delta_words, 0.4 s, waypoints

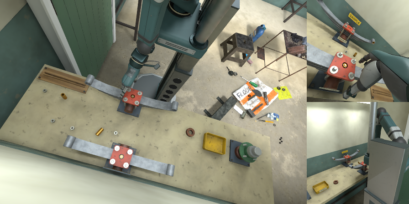R 21 713 357, -1 100 -3, -56 -3 -83, 68, tips 15 -9 123, 15 104 124, 6 44 74. Base. Camera 866, 19 91 37, 98 -21 0

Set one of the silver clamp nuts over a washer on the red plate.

R left 19 up 27 near 66 tipaway 1 ccw 3 close 31t500523501i500480501m500500500 B500500500
